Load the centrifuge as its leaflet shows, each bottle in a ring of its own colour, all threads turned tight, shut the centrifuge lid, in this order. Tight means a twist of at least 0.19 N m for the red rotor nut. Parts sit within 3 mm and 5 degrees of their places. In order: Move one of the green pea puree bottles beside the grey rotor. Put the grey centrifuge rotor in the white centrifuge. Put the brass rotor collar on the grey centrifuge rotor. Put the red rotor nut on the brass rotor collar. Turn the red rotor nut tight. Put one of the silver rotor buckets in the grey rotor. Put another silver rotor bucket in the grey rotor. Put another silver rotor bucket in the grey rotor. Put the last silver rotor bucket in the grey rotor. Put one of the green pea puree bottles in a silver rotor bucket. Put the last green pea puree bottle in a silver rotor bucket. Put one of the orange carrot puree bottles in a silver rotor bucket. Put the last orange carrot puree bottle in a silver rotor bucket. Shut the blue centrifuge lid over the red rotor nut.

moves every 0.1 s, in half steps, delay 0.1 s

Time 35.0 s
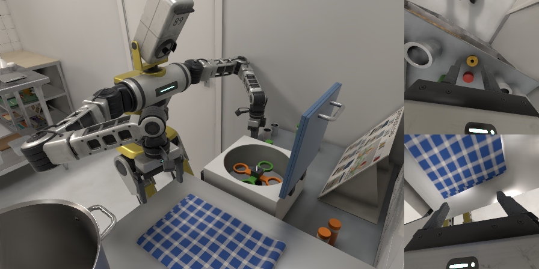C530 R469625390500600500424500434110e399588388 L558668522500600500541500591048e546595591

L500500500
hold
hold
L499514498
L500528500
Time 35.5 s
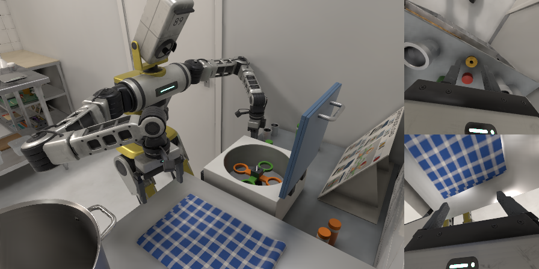C530 R469625390500600500425500434110e399588388 L559669522500600500540500591048e546596591

L500534500500502500500
L500530500e506500494
L500518500
hold
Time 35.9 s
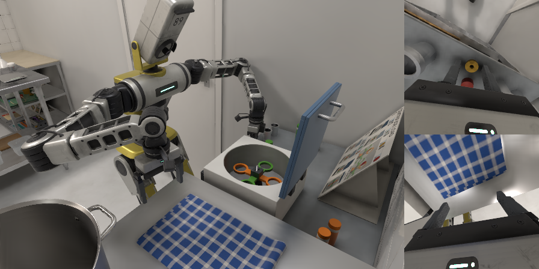C530 R469625390500600500425500434110e399588388 L558675522500600500541500591048e547597589

hold
hold
L500500500500500500460
L500500500500500500460
L500500500500500500460
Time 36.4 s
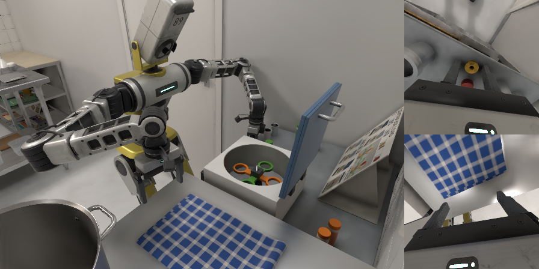C530 R469625390500600500425500434110e399588388 L559676522500600500541500591048e547597589

L500500500500500500490
L499490498500500500490
L499472496500500500490
L501452480500502500500
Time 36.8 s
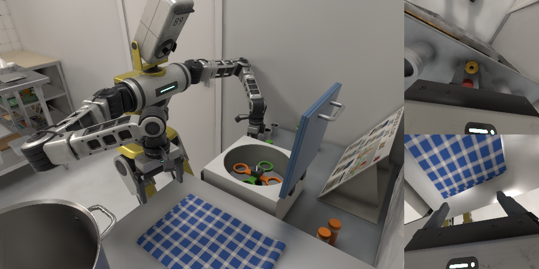C530 R469625390500600500425500434110e399588388 L558676522500600500541500591028e547597589

L500432457500504500500
L499418433500506500500
L498410417500508500500
L498408410500510500500
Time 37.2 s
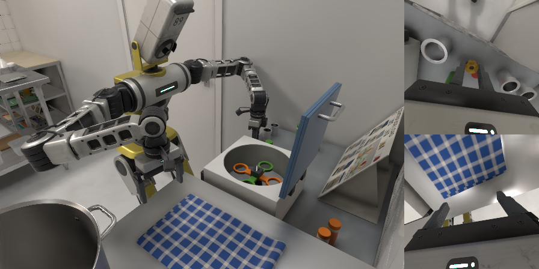C530 R469625390500600500424500434110e399588388 L558664515500600500543500590028e551595584

L498408407500510500500
L495414402500510500500
L489426394500510500500e528472395
L484446386500510500500
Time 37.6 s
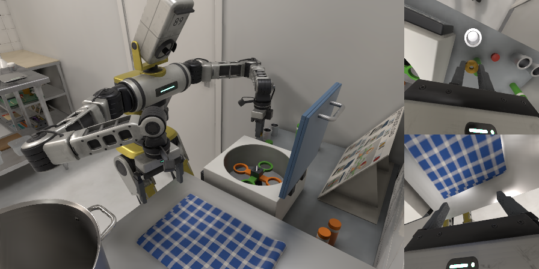C530 R469625390500600500425500434110e399588388 L558642493500600500550500586028e559592565

L479470379500510500500
L474492375500510500500
L470506373499510498500
L469514379497510499500
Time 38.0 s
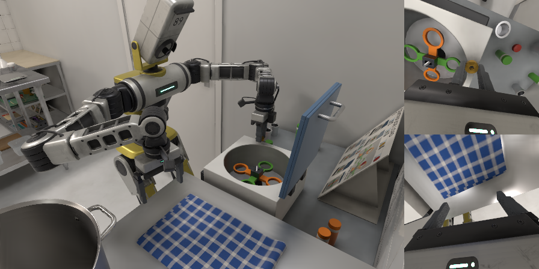C530 R469625390500600500425500434110e399588388 L553635467499600501557500582028e561589538

L472518389497508499500
L479518411499506498500e468498420
L485516438499506498500
L493512464
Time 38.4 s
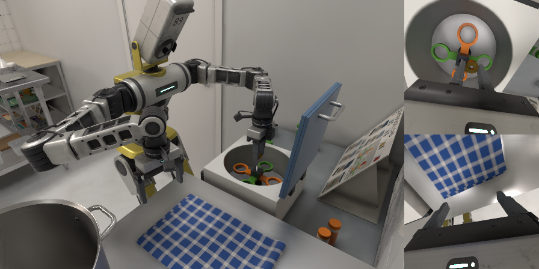C530 R469625390500600500424500434110e399588388 L547638444500600501562500579028e554589515

L500508486
hold
hold
hold
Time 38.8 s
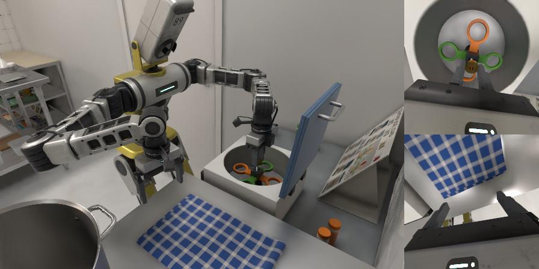C530 R469625390500600500425500434110e399588388 L546639439500600500563500578028e552589511

hold
L500510500
L500520500
L500526500
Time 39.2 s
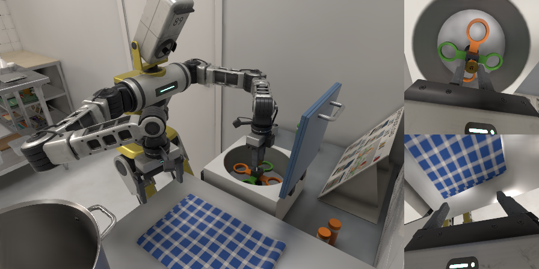C530 R469625390500600500424500434110e399588388 L546640439500600500563500578028e552590511

L500526500
L500526500
L500522500
L500512500
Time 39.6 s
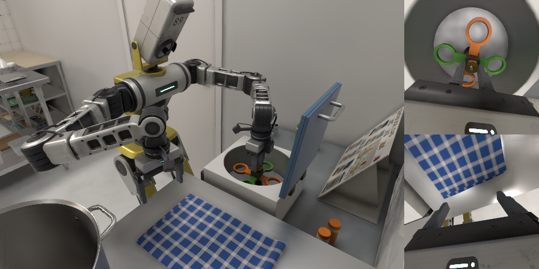C530 R469625390500600500424500434110e399588388 L546646439500600500563500578028e552593511

hold
hold
L500502500500500500520
hold
hold
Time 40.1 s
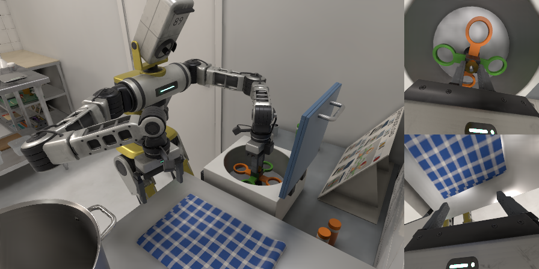C530 R469625390500600500424500434110e399588388 L546647439500600500563500578033e552594511

hold
L499490503
L501474504498496501500
L509458521497482502500
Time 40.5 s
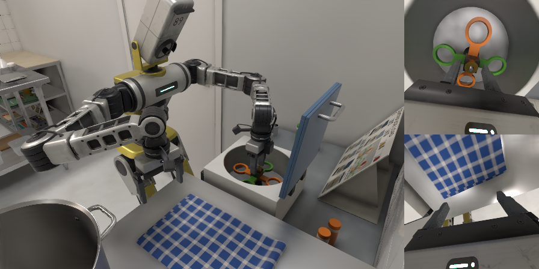C530 R469625390500600500424500434110e399588388 L546646439500600500563500578048e552593511

L518450548495460503500
L529456579494438502500
L537468603494422502500e536486611
L544482617494412499500
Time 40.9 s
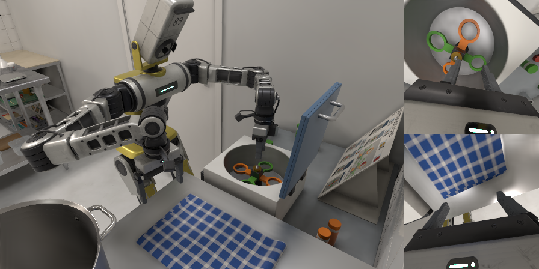C530 R469625390500600500425500434110e399588388 L549637449499600496539504592048e557591523

L548494622494408499500
L545512621497408499500
L544528620500408500500
L540544618501410502500
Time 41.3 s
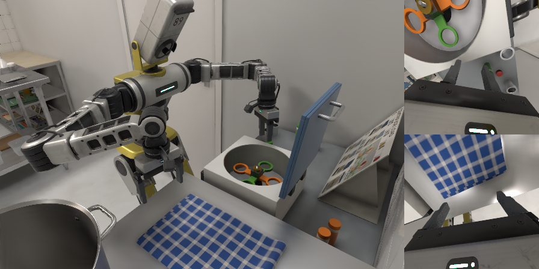C530 R469625390500600500425500434110e399588388 L560636478505600493465509593048e561590550

L536556615504412502500
L531566611506414506500e472512588
L528574604504418507500e470506580
L521578589503428508500
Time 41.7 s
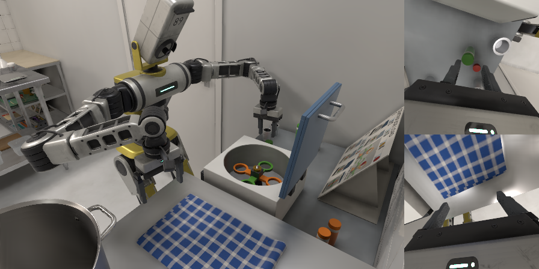C530 R469625390500600500424500434110e399588388 L567647499506600498420506559048e556594572

L513578570501442509500
L506566549500460507500
L503548527499480503500
L501528509500494500500
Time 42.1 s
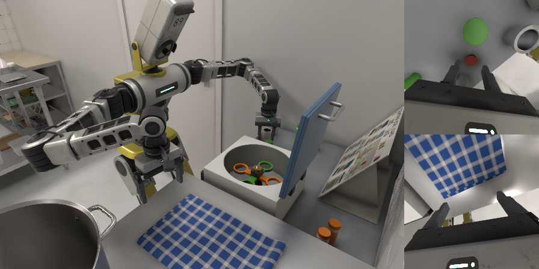C530 R469625390500600500424500434110e399589388 L571664516500600500401500517048e551596583

L501512502
L500502500500500500500
hold
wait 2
L500518500
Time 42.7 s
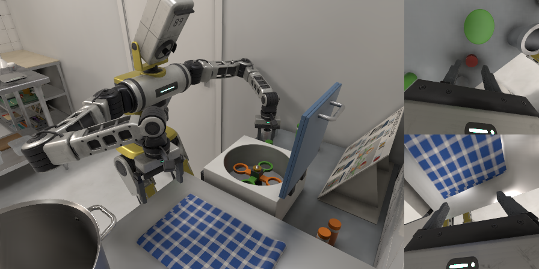C530 R469625390500600500424500434110e399589388 L571667517500600500401500516048e550597584

L500538500
L498544501
L498538501
L500522500
